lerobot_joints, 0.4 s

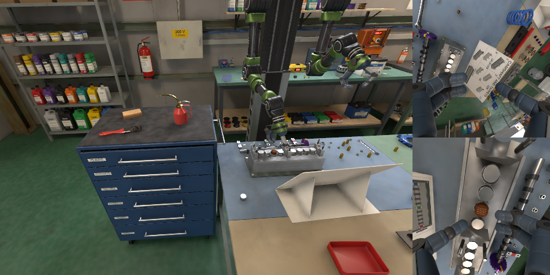R joints -7 -2 86 11 -45 163, 510 -155 152, 0 0 -100, -95 -32 0, 42, tips 0 -30 129, 12 29 131, -12 29 130. L joints -12 -8 138 -25 -71 -145, 503 183 465, 43 -5 -90, 83 41 38, 44, tips 0 31 129, 12 -30 131, -12 -30 131. Torso joints 841. Base. Camera 1364 -581 802, -83 4 -56, 6 100 -2
{"right_j1.pos": -6.8, "right_j2.pos": -1.8, "right_j3.pos": 86.3, "right_j4.pos": 10.7, "right_j5.pos": -45.3, "right_j6.pos": 163.2, "right_grip.pos": 34, "right_thumb_x.pos": 0.0, "right_thumb_y.pos": -30.1, "right_thumb_z.pos": 129.4, "right_index_x.pos": 11.5, "right_index_y.pos": 29.3, "right_index_z.pos": 130.7, "right_middle_x.pos": -11.5, "right_middle_y.pos": 29.4, "right_middle_z.pos": 130.2, "left_j1.pos": -12.1, "left_j2.pos": -7.8, "left_j3.pos": 138.4, "left_j4.pos": -25.2, "left_j5.pos": -71.5, "left_j6.pos": -144.8, "left_grip.pos": 35, "left_thumb_x.pos": 0.0, "left_thumb_y.pos": 31.0, "left_thumb_z.pos": 129.2, "left_index_x.pos": 11.5, "left_index_y.pos": -29.8, "left_index_z.pos": 130.7, "left_middle_x.pos": -11.5, "left_middle_y.pos": -30.4, "left_middle_z.pos": 130.6, "t1.pos": 840.6, "forward.pos": 0.0, "left.pos": 0.0, "turn_left.pos": 0.0}

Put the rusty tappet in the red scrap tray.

{"right_j1.pos": -6.9, "right_j2.pos": -1.0, "right_j3.pos": 81.3, "right_j4.pos": 11.4, "right_j5.pos": -41.2, "right_j6.pos": 162.2, "right_grip.pos": 34, "right_thumb_x.pos": 0.0, "right_thumb_y.pos": -30.6, "right_thumb_z.pos": 129.3, "right_index_x.pos": 11.5, "right_index_y.pos": 29.2, "right_index_z.pos": 130.7, "right_middle_x.pos": -11.5, "right_middle_y.pos": 29.7, "right_middle_z.pos": 130.3, "left_j1.pos": -12.1, "left_j2.pos": -7.8, "left_j3.pos": 138.3, "left_j4.pos": -25.2, "left_j5.pos": -71.5, "left_j6.pos": -144.8, "left_grip.pos": 35, "left_thumb_x.pos": 0.0, "left_thumb_y.pos": 31.3, "left_thumb_z.pos": 129.4, "left_index_x.pos": 11.5, "left_index_y.pos": -29.7, "left_index_z.pos": 130.8, "left_middle_x.pos": -11.5, "left_middle_y.pos": -30.1, "left_middle_z.pos": 130.5, "t1.pos": 840.6, "forward.pos": 0.1, "left.pos": 0.0, "turn_left.pos": 0.0}
